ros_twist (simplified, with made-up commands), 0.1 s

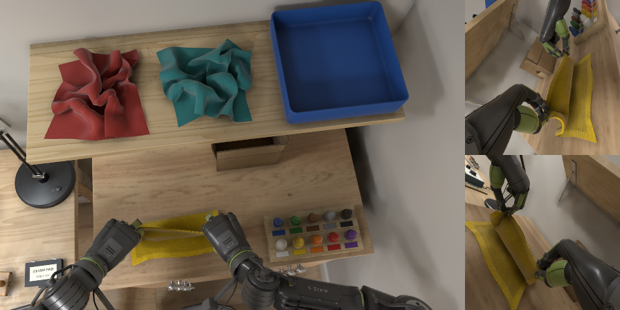R 424 -143 80, 35 5 -93, 86 38 34, 0, tips 15 38 125, 26 49 125, 7 51 127, -10 43 56, -22 42 51. L 451 47 90, 38 -3 -92, -53 81 -25, 0, tips 19 -44 122, 24 -59 126, 7 -53 124, -11 -43 56, -22 -42 51. Base. Camera 277 -144 1044, 31 -8 -95, -22 -98 1

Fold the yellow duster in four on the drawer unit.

right_twist: {linear: {x: 0.062, y: 0.008, z: 0.057}, angular: {x: 0.00, y: 0.00, z: 0.00}}
right_gripper: {position: 0.000}
right_thumb: {thumb_x: 0.000, thumb_y: 0.000, thumb_z: 0.000}
right_index: {index_x: 0.000, index_y: 0.000, index_z: 0.000}
right_middle: {middle_x: 0.000, middle_y: 0.000, middle_z: 0.000}
right_ring: {ring_x: 0.000, ring_y: 0.000, ring_z: 0.000}
right_little: {little_x: 0.000, little_y: 0.000, little_z: 0.000}
left_twist: {linear: {x: 0.094, y: -0.005, z: 0.056}, angular: {x: 0.00, y: 0.00, z: 0.00}}
left_gripper: {position: 0.000}
left_thumb: {thumb_x: 0.000, thumb_y: 0.000, thumb_z: 0.000}
left_index: {index_x: 0.000, index_y: 0.000, index_z: 0.000}
left_middle: {middle_x: 0.000, middle_y: 0.000, middle_z: 0.000}
left_ring: {ring_x: 0.000, ring_y: 0.000, ring_z: 0.000}
left_little: {little_x: 0.000, little_y: 0.000, little_z: 0.000}
cmd_vel: {linear: {x: 0.000, y: 0.000}, angular: {z: 0.00}}
